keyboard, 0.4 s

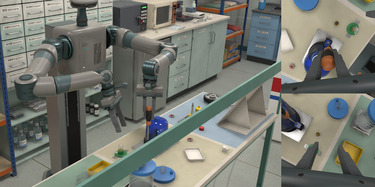R -68 821 1562, 32 94 -11, -32 0 -95, 56. L 66 820 1681, 0 100 0, -100 0 1, 29. Base. Camera 1020, 1 38 92, 100 -3 0

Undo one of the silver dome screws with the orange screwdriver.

L> w1 e49 l1 x10
